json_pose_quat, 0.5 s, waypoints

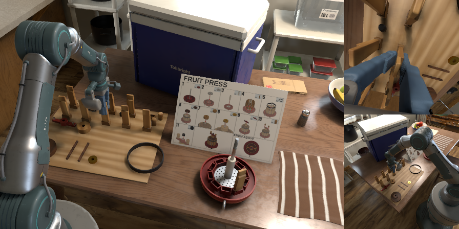R 632 -21 856, 0 0 -100, -99 10 0, 13. Base. Camera -298 -365 1706, 74 4 -67, 7 -100 2
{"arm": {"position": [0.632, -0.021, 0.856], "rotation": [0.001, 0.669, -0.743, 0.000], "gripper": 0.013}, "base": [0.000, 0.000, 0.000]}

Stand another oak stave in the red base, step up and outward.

{"arm": {"position": [0.605, -0.034, 0.926], "gripper": 0.000}}
